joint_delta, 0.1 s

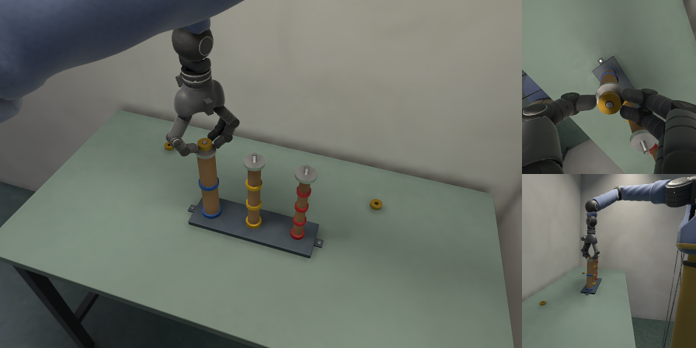R joints 54 117 -83 125 -61 -1 -163, 258 -736 256, 0 0 -100, -15 -99 0, 35, tips 0 -30 159, 15 28 160, -15 28 160. Torso joints 827. Base. Camera -330 -358 859, 51 -49 -71, -68 -74 2

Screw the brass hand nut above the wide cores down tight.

R500501499499501501499499t500502500i500499500m500499500 B500500500
